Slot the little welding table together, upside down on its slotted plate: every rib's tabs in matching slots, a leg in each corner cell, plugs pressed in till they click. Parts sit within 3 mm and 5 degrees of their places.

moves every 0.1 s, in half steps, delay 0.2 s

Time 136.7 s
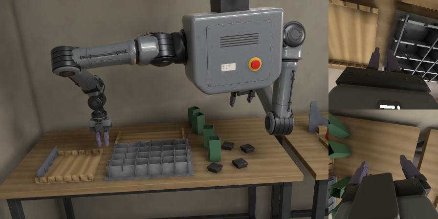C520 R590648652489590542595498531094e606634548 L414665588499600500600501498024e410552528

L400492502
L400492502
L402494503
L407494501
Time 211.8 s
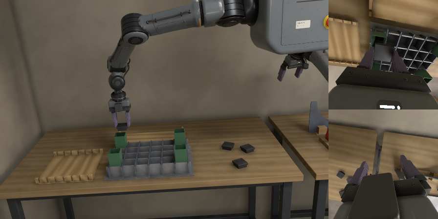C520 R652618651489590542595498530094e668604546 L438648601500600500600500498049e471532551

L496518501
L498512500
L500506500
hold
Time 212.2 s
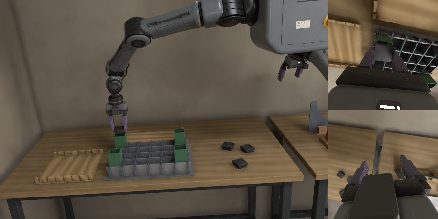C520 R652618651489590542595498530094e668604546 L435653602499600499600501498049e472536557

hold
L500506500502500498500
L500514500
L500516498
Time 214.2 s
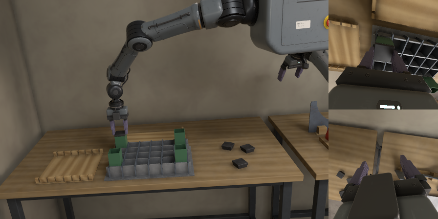C520 R652618651489590542595498530094e668604546 L435658602500600500600500498049e473540559

L500506500
hold
hold
L500500500500500500500
hold
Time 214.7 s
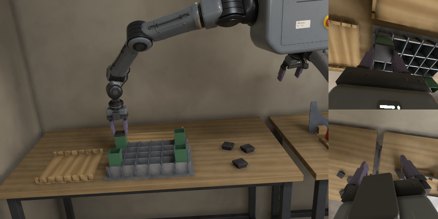C520 R651618651489590542595498530094e668603546 L435658602500600500600500499049e474540559

hold
hold
L500500500500500500518
hold
hold
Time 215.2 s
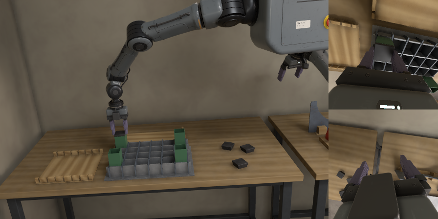C520 R652618651489590542595498530094e668604546 L435658602500600500600500499049e474540559

hold
hold
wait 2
L500492500
L500480500
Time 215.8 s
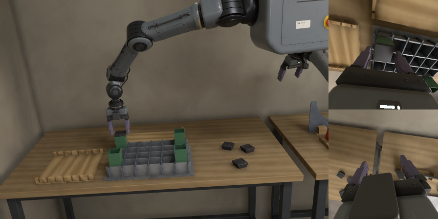C520 R652618651489590542595498530094e668604546 L435658602500600500600500499067e474540559

L502460500
L508446501
L536454500500504500500
L571474499500508500500
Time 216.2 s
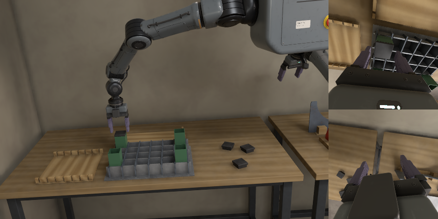C520 R652618651489590542595498530094e668604546 L435655602500600500600500499067e472537557

L595494499500512500500
L605506500500512498500
L607510501500510498500
L608512499500512500500
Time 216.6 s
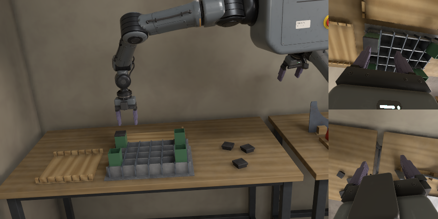C520 R652618651489590542595498530094e668604546 L449647602500600500600500493067e470531548

L608512499500512500500
L608512499500512498500
L607512501500512500500
L608512499500510500500e506514529
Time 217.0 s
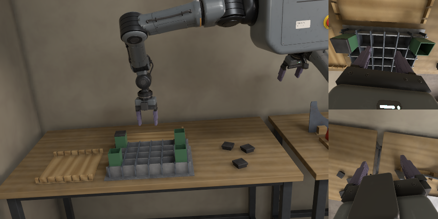C520 R652618651489590542595498530094e668604546 L473649602500600500599500484067e470531546

L609510501500510498500e507514535
L607510501500512498500
L606512498500512500500
L608512499498512500500
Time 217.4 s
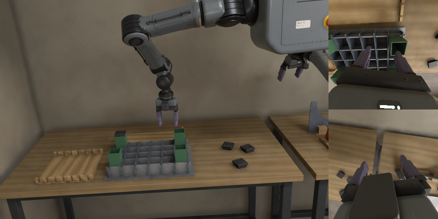C520 R652618651489590542595498530094e668604546 L497652602500600501597500476067e471534551

L607514501498512500500
L605520500500510500500
L604528498500510500500e538542569
L602534498500512500500
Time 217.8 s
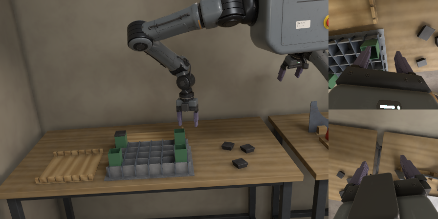C520 R652618651489590542595498530094e668604546 L520655602500600500594500467067e475541563

L601536502500512500500
L599538499500510500500
L593534499500510500500
L583532499500510500500
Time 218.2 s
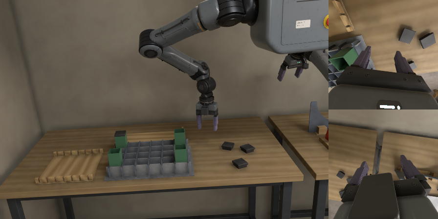C520 R652618651489590542595498530094e668603546 L540661603500600500592500460067e485552578

L565530500
L549530500500504498500
L526526500
L508520499500502500500
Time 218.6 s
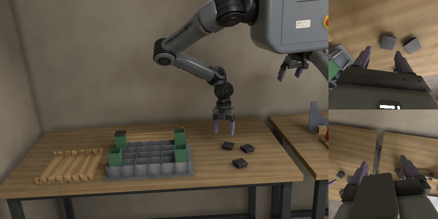C520 R652618651489590542595498530094e668603546 L561669603500600500588500453067e498562588

L500512500
hold
L500502500
hold
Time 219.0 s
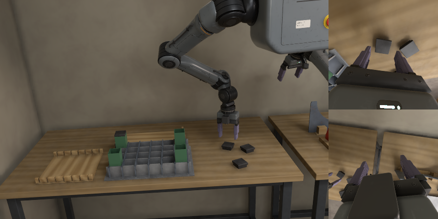C520 R652618651489590542595498530094e668603546 L565674603500600500588500452067e501566589

hold
L500512498
L500526498
L500536498
